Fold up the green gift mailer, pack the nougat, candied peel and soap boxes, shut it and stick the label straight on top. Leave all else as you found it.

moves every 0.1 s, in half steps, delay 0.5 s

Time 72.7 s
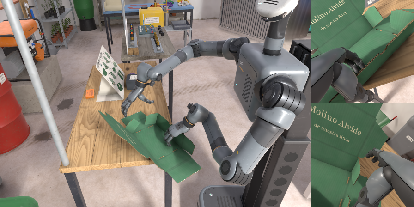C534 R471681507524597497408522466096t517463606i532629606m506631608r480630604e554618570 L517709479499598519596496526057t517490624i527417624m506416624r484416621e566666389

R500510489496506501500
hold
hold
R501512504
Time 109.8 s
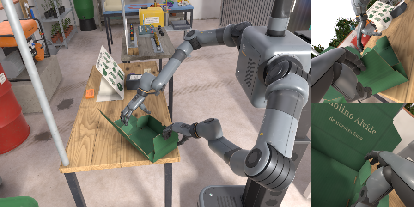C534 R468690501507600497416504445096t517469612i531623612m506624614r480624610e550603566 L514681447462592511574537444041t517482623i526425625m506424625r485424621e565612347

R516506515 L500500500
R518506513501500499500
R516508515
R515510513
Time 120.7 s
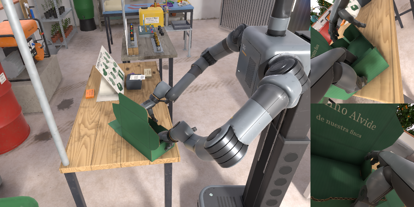C534 R476699502488597479407482469096t517470612i531623612m506624614r480624610e574629568 L504705458493600500565504424003t517456621i525436624m506436623r486437620e543613365

hold
hold
R500482503501498499500
R503464503504492496500
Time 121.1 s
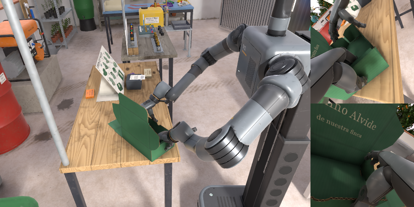C534 R476699502489597479407482469096t517470612i531623612m506622614r480624610e574629568 L504705458493600500564505424003t517456621i525436624m506436623r486437620e543613365

R503454503507484493500
R503454503512478492500
R506454503513472491500
R510454502510470490500
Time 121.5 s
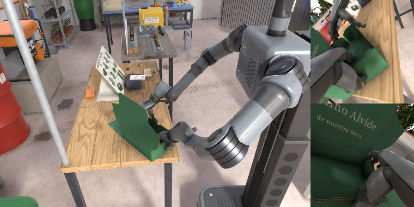C534 R476699502489597479407483469096t517470612i531623612m506624614r480624610e574629568 L504705458493600500565505424003t517456621i525436624m506436623r486436620e543613365

R513458502507468496500e468414516
R517462501503466500500e480424513
R521466502500466503500
R521472499497468506500
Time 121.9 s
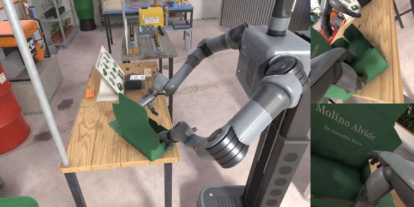C534 R477689503495599485411489456096t517470612i531623612m506624614r480624610e569618573 L504705458493600500565505424003t517456621i525436624m506436623r486436620e543613365

R513484499496480504500
R503494500
hold
hold
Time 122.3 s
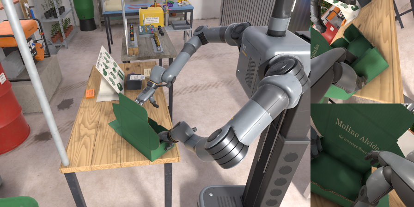C534 R481680503499599489424493435096t517470612i531623612m506624614r480624610e563600577 L504705458493600500565505424003t517456621i525436624m506436623r486436620e543613365

hold
hold
R496502501
R493502501
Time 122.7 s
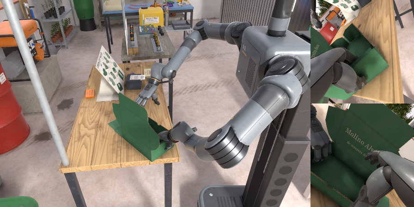C534 R484677503498599487433489427096t517470612i531623612m506624614r480624610e563594578 L504705458493600500565505424003t517456621i525436624m506436623r486436620e543613365

hold
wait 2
Lt502487495i499507498m500504499r500502500
Lt500501500i500501500m500501500r500501500
Li500499500m500499500r500499500
